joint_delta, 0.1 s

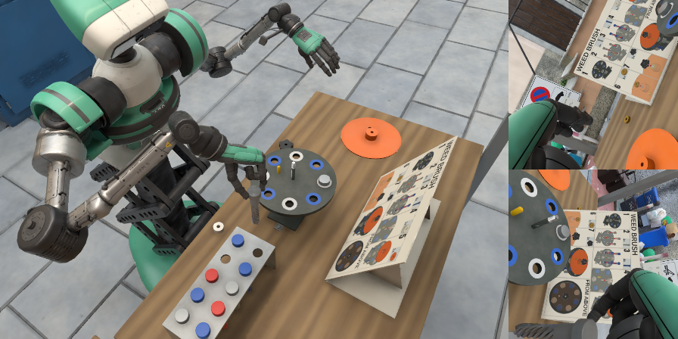R joints 87 52 -59 118 70 -77 -7, 512 -122 310, 39 -24 -89, 49 87 -2, 15, tips 15 26 124, 15 66 125, 7 45 63, -10 43 56, -22 42 51. L joints -7 40 51 127 72 -77 -39, 419 450 252, 47 17 -87, -80 51 -33, 96, tips 15 12 123, 21 -106 124, 4 -106 125, -13 -107 122, -28 -104 102. Torso joints 243. Base. Camera 805 -538 966, -37 54 -76, 86 51 -5

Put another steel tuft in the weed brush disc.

R511395474436463505497485t501513497i501488497m500500500r500500500l500500500 L500499500500501500499500 B500500500
